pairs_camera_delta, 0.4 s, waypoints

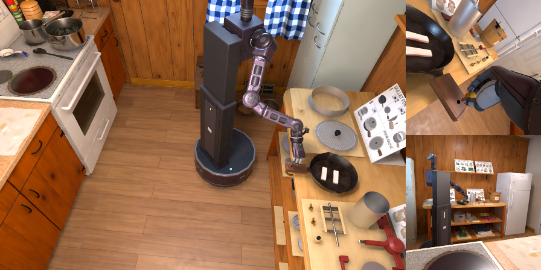R 498 138 1480, -9 68 73, 26 72 -64, 14, tips 13 24 104, 18 50 106, 3 52 106, -10 45 102, -23 47 92. Base. Camera 1352, 0 -64 -77

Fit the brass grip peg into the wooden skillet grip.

position x=-1 y=+3 z=+7 rotation rx=+0.7 ry=+1.6 rz=-1.3 grip=-14 thumb thumb_x=+1 thumb_y=+10 thumb_z=-3 index index_x=-1 index_y=-4 index_z=-2 middle middle_x=+0 middle_y=-3 middle_z=-1 ring ring_x=+0 ring_y=+0 ring_z=+0 little little_x=+0 little_y=+0 little_z=+0 | base forward=+0 left=+0 turn_left=+0.0
